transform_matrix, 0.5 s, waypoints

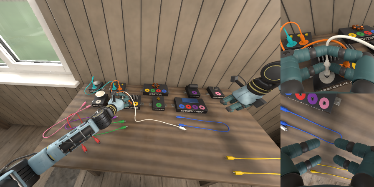R 483 -378 147, 17 7 -98, 34 -94 -1, 22, tips 19 -19 109, 19 20 109, -19 19 109, -19 -19 109. L 599 145 72, 94 -25 -21, -26 -97 -1, 0, tips 19 4 107, 19 -5 107, -19 -11 106, -19 11 107. Base. Camera 134 5 527, 73 6 -68, 8 -100 0
right matrix: 0.924 0.345 0.166 0.483 0.338 -0.939 0.066 -0.378 0.179 -0.005 -0.984 0.147; gripper: 0.022; thumb: 0.019 -0.019 0.109; index: 0.019 0.020 0.109; middle: -0.019 0.019 0.109; ring: -0.019 -0.019 0.109
left matrix: 0.205 -0.259 0.944 0.599 -0.061 -0.966 -0.252 0.145 0.977 -0.006 -0.214 0.072; gripper: 0.000; thumb: 0.019 0.004 0.107; index: 0.019 -0.005 0.107; middle: -0.019 -0.011 0.106; ring: -0.019 0.011 0.107
base: 0.000 0.000 0.000

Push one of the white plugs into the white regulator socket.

right matrix: 0.923 0.346 0.169 0.484 0.340 -0.938 0.064 -0.378 0.181 -0.002 -0.984 0.146; gripper: 0.023; thumb: 0.019 -0.020 0.109; index: 0.019 0.019 0.109
left matrix: 0.217 -0.257 0.942 0.592 -0.058 -0.966 -0.250 0.147 0.974 -0.001 -0.225 0.053; gripper: 0.001; thumb: 0.019 -0.010 0.092; index: 0.019 0.015 0.084; middle: -0.019 0.010 0.086; ring: -0.019 -0.010 0.086
